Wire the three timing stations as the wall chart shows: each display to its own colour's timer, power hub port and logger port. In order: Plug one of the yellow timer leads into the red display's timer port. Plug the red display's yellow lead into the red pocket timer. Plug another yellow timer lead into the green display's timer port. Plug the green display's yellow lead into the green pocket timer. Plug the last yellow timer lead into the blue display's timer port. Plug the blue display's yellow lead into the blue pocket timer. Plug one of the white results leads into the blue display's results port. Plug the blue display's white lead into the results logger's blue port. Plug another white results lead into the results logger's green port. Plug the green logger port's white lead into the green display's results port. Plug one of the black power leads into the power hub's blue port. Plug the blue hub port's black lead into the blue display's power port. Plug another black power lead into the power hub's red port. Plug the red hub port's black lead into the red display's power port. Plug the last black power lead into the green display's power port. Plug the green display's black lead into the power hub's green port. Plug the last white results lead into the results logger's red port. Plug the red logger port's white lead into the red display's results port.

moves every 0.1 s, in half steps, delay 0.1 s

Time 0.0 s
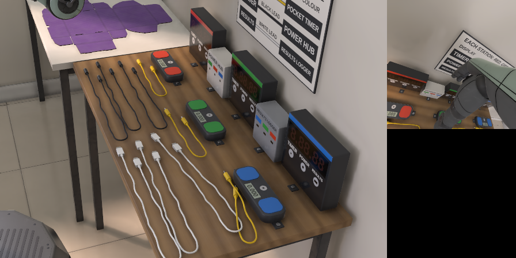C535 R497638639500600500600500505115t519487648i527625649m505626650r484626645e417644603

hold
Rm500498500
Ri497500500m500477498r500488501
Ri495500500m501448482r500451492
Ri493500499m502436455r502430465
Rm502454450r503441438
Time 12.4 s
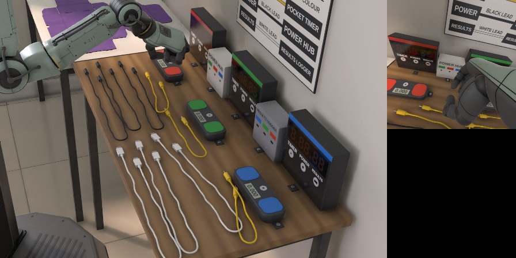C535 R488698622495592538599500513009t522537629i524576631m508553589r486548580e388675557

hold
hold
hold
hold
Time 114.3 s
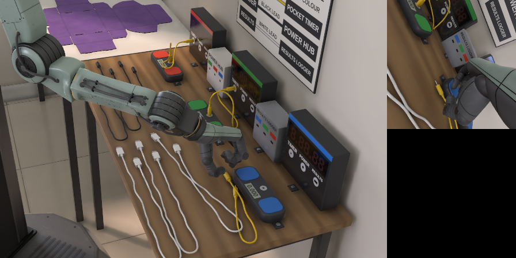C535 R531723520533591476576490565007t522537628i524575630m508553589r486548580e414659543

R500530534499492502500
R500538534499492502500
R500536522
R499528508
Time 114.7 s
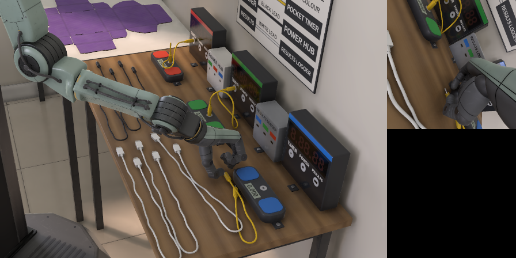C535 R531731527533592477572491568007t522537628i524575630m508553589r486548580e415658544

R499516502
hold
R497504501502498501500t500500501
Ri500499500
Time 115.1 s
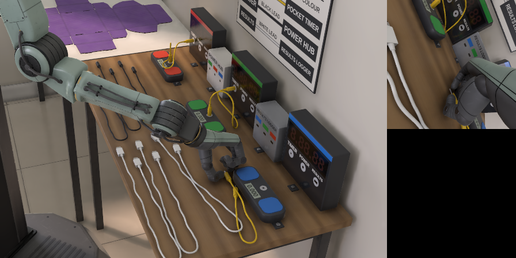C535 R531732527533592478572490569007t521538628i524575630m508553589r486548580e415658544

Rt501503501i501495500
hold
R500504500t501503501i501495500
Rt501503500i500495500
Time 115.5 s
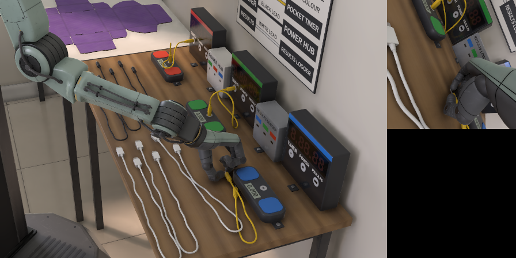C535 R531732527533592478572490569002t522540628i525570630m508553590r486548580e416658543

Ri500495500
Rt500503500i500495500
Rt500501499i500499499
Rt501506497i501495497m500500497r500501497
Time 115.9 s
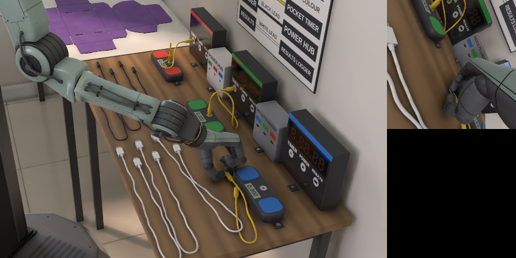C535 R531732527533592478572490569000t522541629i525567631m508553589r486548580e416658543

Rt502510495i502492495m500499496r500500496
Rt502511495i502491495
R500500500t502511495i502491496m500500496r500500497
R499498502i501492497m500500496r500500497
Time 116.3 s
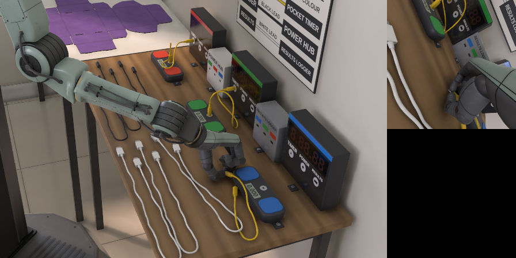C535 R531732527533592478572490569000t522543628i526564629m508552585r486548576e416658543

R495496509t501511495m500500496r500500497
R487494517m500500496r500501497
R481494523t502510496i501494497m500500496r500501497
R477498528t502505497i501497498m500500496r500501497
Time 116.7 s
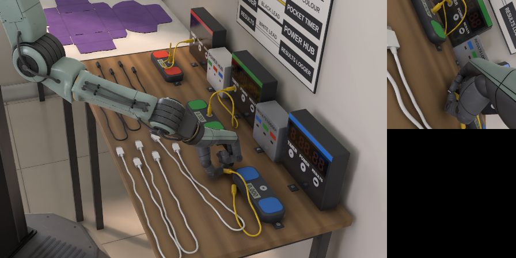C535 R528731530533592478572490569000t521544628i525564630m508552580r486549572e412659545

R474500531t502504498i500498499r500501497
R472502534m500501498r500501497
R472502534r500501498
R472502534m500502499r500501499
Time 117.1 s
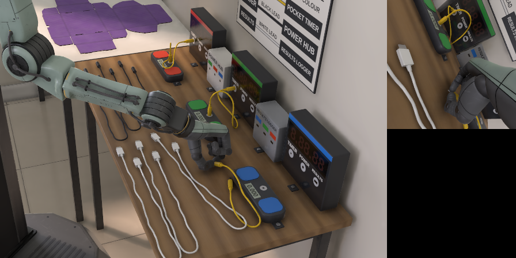C535 R522732537533592478572490569000t523543628i525565630m508553577r486551568e404661549

R475502531t501506498i501496499
R480502525
R488502515
hold
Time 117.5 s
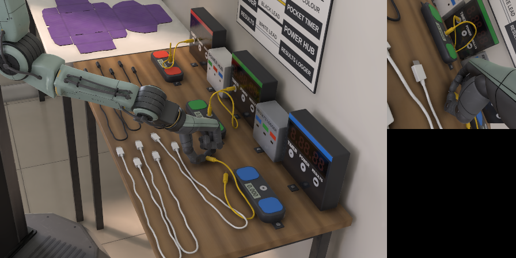C535 R518732543533592478572490569000t523544629i526564630m508554576r486551568e399662551

Rt500506497i500495498
hold
hold
hold
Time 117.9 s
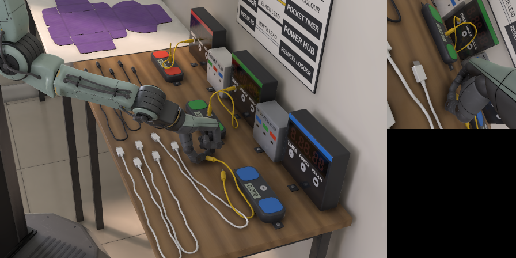C535 R518732543533592478572490569000t522546628i525563630m508554576r486551568e399662551

Ri501495498
hold
hold
hold
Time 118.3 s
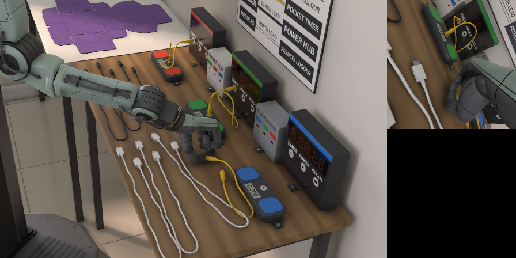C535 R518732543533592478572490569000t522546628i525562631m508554576r486551568e399662551

hold
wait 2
Rt501503499i501497498
Rt500501499i500499499
Rt500499500i500501500
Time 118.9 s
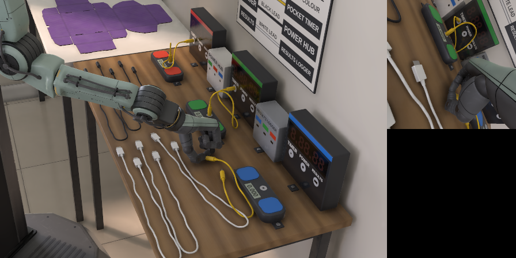C535 R518732543533592478572490569000t523546628i526562631m508554576r486551568e399662551

hold
Rt500499500i500501500
Rt500499500i500501500
Rt500496500i499503500
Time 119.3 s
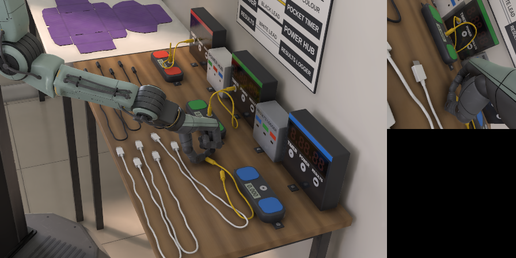C535 R518732543533592478572490569000t522545628i525563631m508554576r486551568e399662551

Rt500493500i499509500m500499504r500499503
Rt500490502i498512500m500498508r500498507
Rt500493501m500498509r500497508
Rt500497500m500499508r500499507
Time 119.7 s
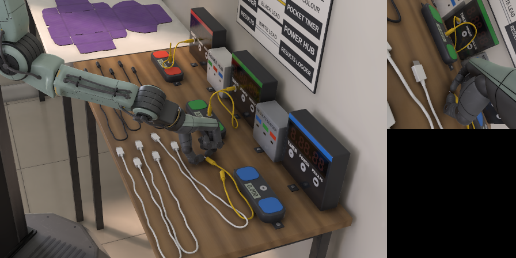C535 R518732543533592478572490569007t522536629i524573631m508553582r486549573e399662551

Rm499500505r500500505
R500496500t500501500m499501503r500500503
R501480498m500501502r500500502
R500464496505502504500t500501500
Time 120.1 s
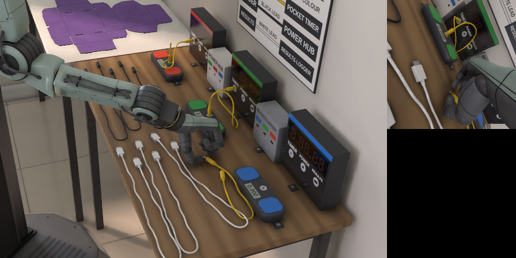C535 R518731543533592479572490569010t522535629i523576631m508552588r486549579e398662551

R503466486518504520500m500500501
R508478473531506537500
R513488464540508547500
R512494462546508549500
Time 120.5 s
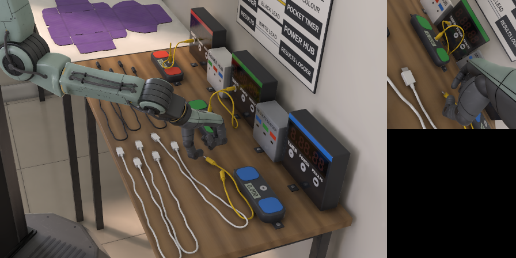C535 R518725540515599494576493565009t522536629i523576631m508553589r486549579e412659545

R510494467542508541500
R506494472536508535500
R503494475531508531500
R504496478525506524500
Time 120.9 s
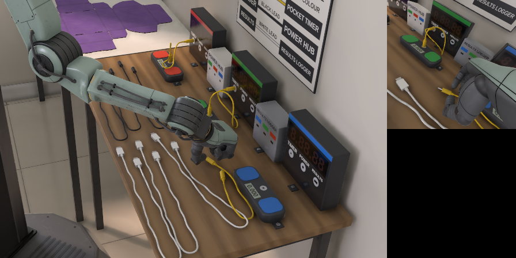C535 R518724534485596524581498558009t522536629i523576631m508553589r486549579e431651533

R504498484521506518500
R503498493511504511500
hold
hold
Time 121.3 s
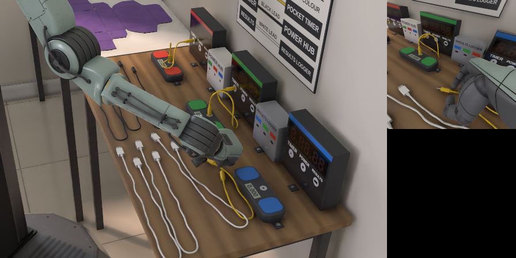C535 R518724532475590536583500556009t522536629i523576631m508553589r486549579e438646528

hold
R505510510497498497500
R509518522491496495500
R510528529488496491500
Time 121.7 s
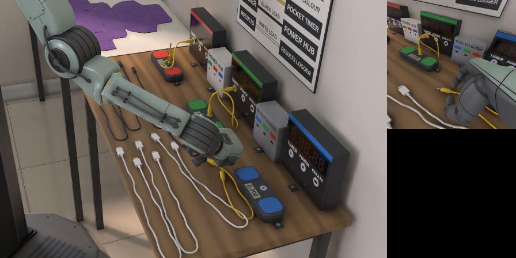C535 R519725533476591534582500557009t522536629i523576631m508553589r486549579e437647530

R510534531488494491500
R505534521491496495500
R502526507
R500516500
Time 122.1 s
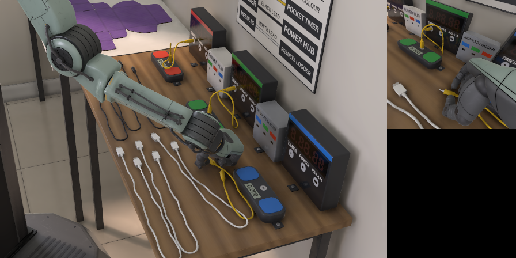C535 R521733538480594527581501559009t522536629i523576631m508553589r486549579e438647532

hold
hold
Rt499501500i500498500
Rt500504500i501495500
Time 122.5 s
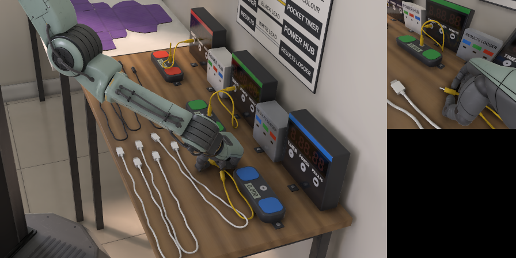C535 R521733538480594527581500559009t523536628i523576630m508553589r486549579e438647532

hold
Ri501495500
Ri500495500
Rt499501500i500495500
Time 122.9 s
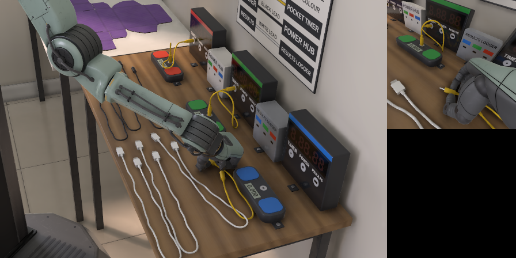C535 R521733538480594527581500559002t523540628i525570631m508553589r486549579e438647532

Rt499503500i500495500
Rt500501500i500499499
Rt501504498i501496497m500500497r500500498
Rt501508496i502492495m500500496r500500496
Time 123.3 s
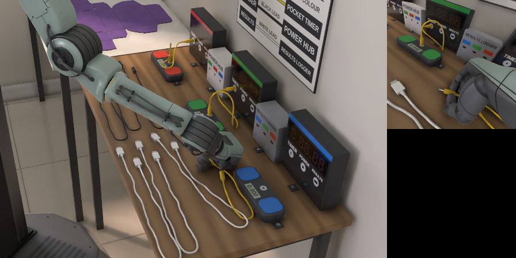C535 R521733538480594527581500559000t522541628i524568631m508553589r486549579e438647532

R500500500t501508496
R500492500t501506498i501494497m500500496r500500497
R500484500t500503499i500496499m500500496r500500497
R500478500m500500496r500500497
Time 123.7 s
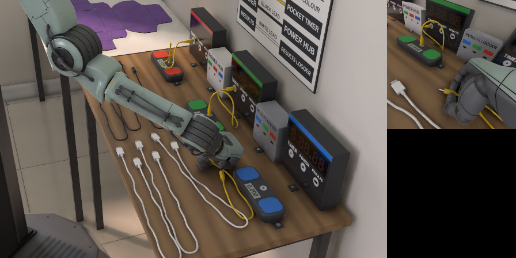C535 R521732538480594527581500559000t523542628i525567630m508553584r486549575e437648533

R500476500t500504499m500500496r500501497
R500486500m500500496r500501497
R500496500
Rt501504498m500501497r500501497
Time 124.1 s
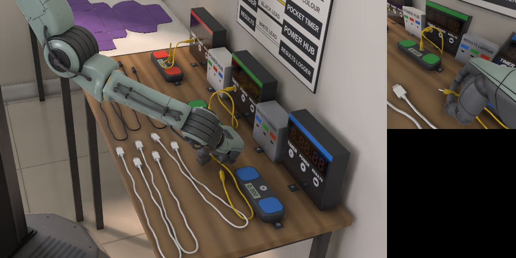C535 R521728538480594527581500559000t522541628i525567631m508553579r486550571e436649533

hold
hold
Rm500501499r500501498
R500488500t501508497i501493496m500500501r500501500
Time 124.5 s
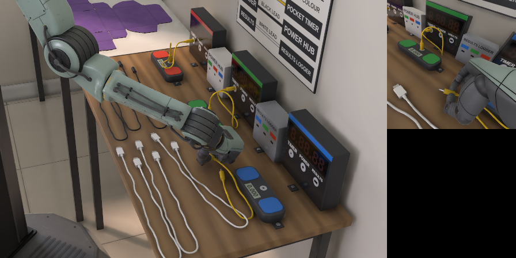C535 R521728538480594527581500559000t522541628i525567631m508554576r486551569e436649533

R503470499500504500500t501512494i502489493
R511462493500518500500t502513494i503488493m500499500
R523466489499540502500t502514494i503487493m500500499r500500499
R532474484500558504500t502516492i502485492
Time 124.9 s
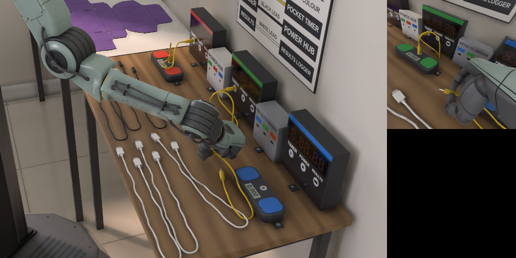C535 R523722537483594529586501550000t522542628i528566630m508553577r486552568e431652535

R537480482500566504500t503520489i498484490
R539482482499566504500t505523486i497482488
R536484484499562502500t507525484i502478485
R533486485499560502500t508528482i504476482
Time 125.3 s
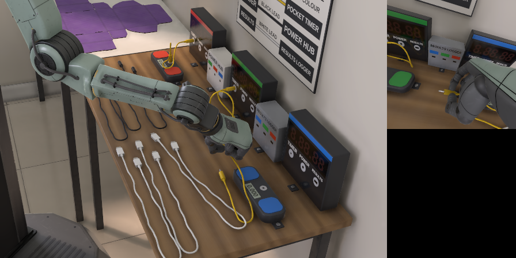C535 R531717534495594534600504503000t520543628i526565630m508554576r486552567e424655540

R531486486501558503500
R531486486501556503500
R530486488499554502500
R530488488499552502500
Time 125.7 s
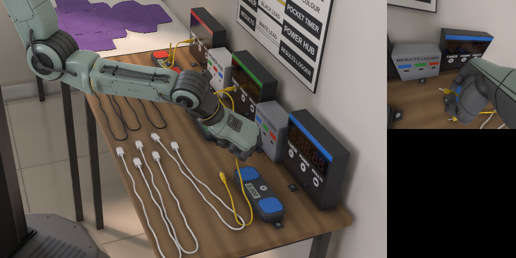C535 R539714530508593535592507460000t522543628i525565630m508554576r486552567e423656544

R529488490501550503500
R529486490501552503500
R530486488501554503500
R532488489501552503500
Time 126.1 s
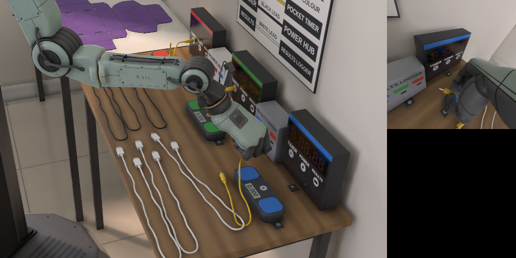C535 R546711527520593531569509428000t522543628i525565630m508554576r486552567e427654546

R536502490501552503500
R539520493502552501500
R532536499500534500500
R520542503497514501500
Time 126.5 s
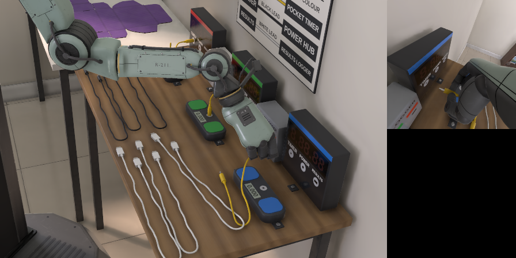C535 R554713525530593524536512408000t522543628i525565630m508554576r486552567e438649548

R509528504
R502508501500500500500
Rt506527482i505477483
Rt506523485i505480486m500501498r500501499
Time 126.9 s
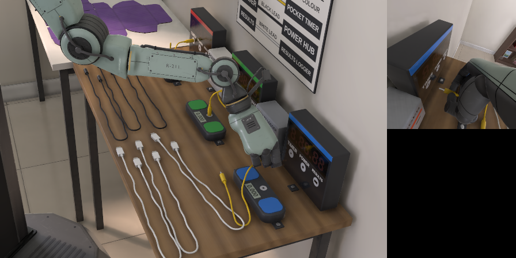C535 R556718525530593522534511406000t522543628i525565630m508554576r486552567e441648548

Rt505520489i503483490m500501497r500501498
R507502503494500498500t505516491i503487492
R515504506489500494500t503514493i502489494m500500499
R522502510488498491500m500500501r500500501
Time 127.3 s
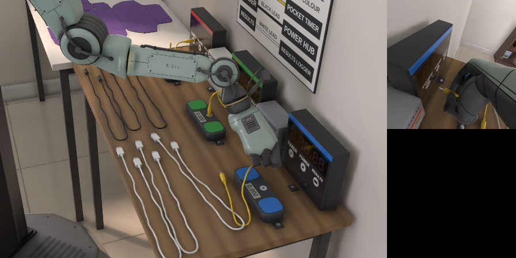C535 R557718526531593519534508406000t523543628i525565631m508555573r486552566e441648549

R526502512488498491500
R522502508492498493500
R517500506
R515500506
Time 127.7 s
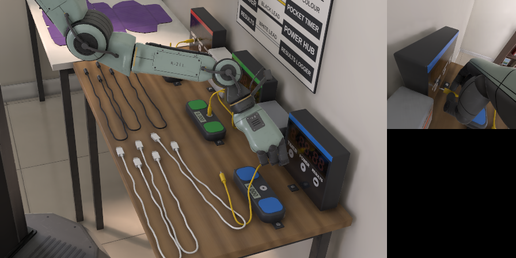C535 R563719527536592514535500406000t523542629i525565631m508555574r486552567e445646551

R515500506
hold
R506498502t504516491i503487492m500499501r500499501
Rt504519489i503484490
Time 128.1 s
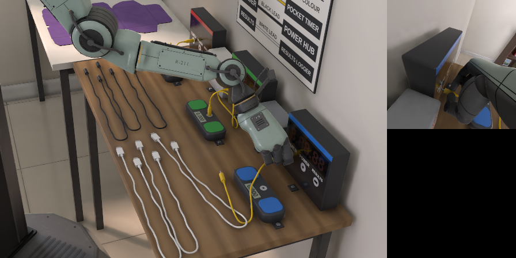C535 R565719528536592514535500406000t523543628i525566631m508555574r486552567e447644551

Rt504522487i504481488
Rt505526484i505478485
R507496505t505528481i505475481
R512494507i506476482
